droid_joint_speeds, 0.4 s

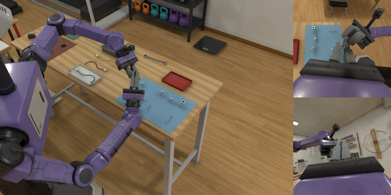R joints 39 -3 125 68 16 -50 50, 524 198 233, 18 72 67, 97 -25 0, 6. L joints 120 77 60 114 110 52 -51, 525 219 183, 37 -65 -66, -87 -50 1, 16. Torso joints 692. Camera 490 -774 1030, 6 71 -70, 99 -11 -3

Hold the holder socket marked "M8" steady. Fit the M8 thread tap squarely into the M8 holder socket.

[0.00, -0.01, 0.00, -0.01, 0.00, -0.01, 0.00, 0.77, 0.00, 0.00, 0.00, 0.00, 0.00, 0.00, 0.00, 1.00, 0.000]
